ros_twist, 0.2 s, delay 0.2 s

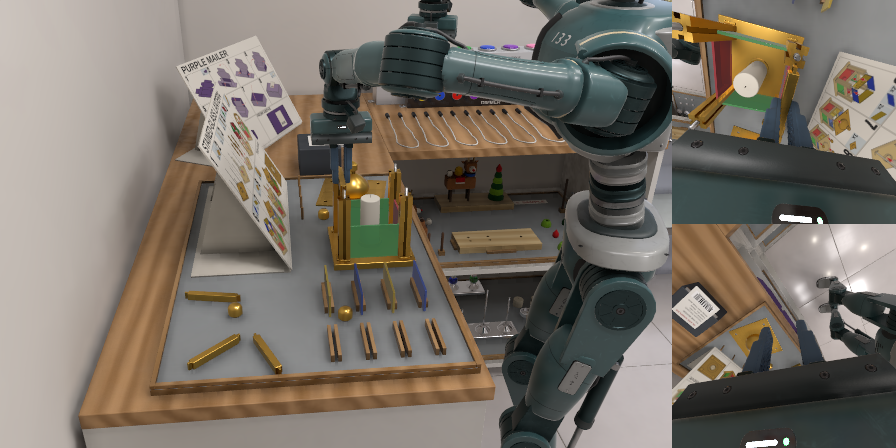R 382 -326 284, 0 0 -100, -100 1 0, 32. L 489 115 177, 0 0 -100, 94 34 0, 11. Base. Camera 206 1215 665, 23 -86 -46, -97 -25 -1

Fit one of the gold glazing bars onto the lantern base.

right_twist: {linear: {x: 0.000, y: 0.000, z: 0.000}, angular: {x: 0.00, y: 0.00, z: 0.00}}
right_gripper: {position: 0.032}
left_twist: {linear: {x: 0.000, y: 0.000, z: -0.022}, angular: {x: 0.00, y: 0.00, z: 0.00}}
left_gripper: {position: 0.000}
cmd_vel: {linear: {x: 0.000, y: 0.000}, angular: {z: 0.00}}
